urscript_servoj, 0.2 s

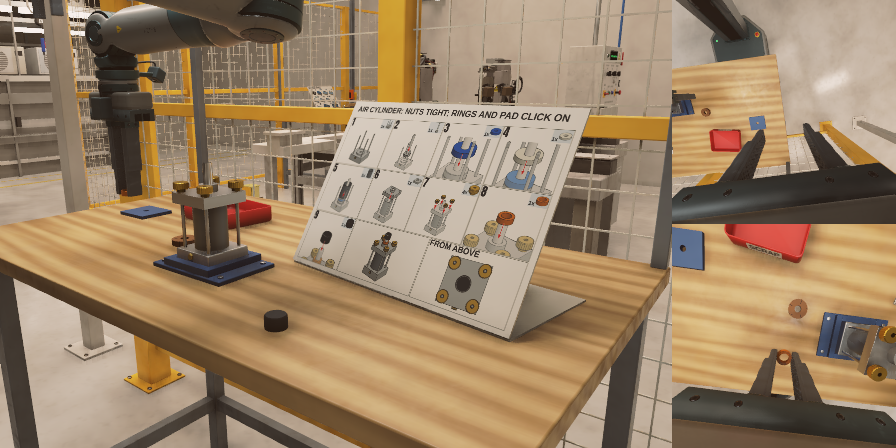R joints 79 24 -96 122 -105 86 100, 453 -48 960, 0 0 -100, -3 -100 0, 25. L joints 117 57 -93 98 -72 107 -136, 560 383 1296, -1 -1 -100, -1 100 -1, 70. Torso joints 814. Base. Camera -100 -953 1140, 76 60 -24, 62 -79 -1
servoj([1.3772, 0.4253, -1.6747, 2.1276, -1.8250, 1.5092, 1.7489]) # right
rq_move(204) # right
servoj([2.0451, 0.9917, -1.6230, 1.7129, -1.2525, 1.8698, -2.3709]) # left
rq_move(115) # left
set_torso([0.814])
set_base([0.000, 0.000, 0.0000])

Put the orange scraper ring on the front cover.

servoj([1.4571, 0.5721, -1.6190, 2.1948, -1.7136, 1.5421, 1.6568]) # right
rq_move(254) # right
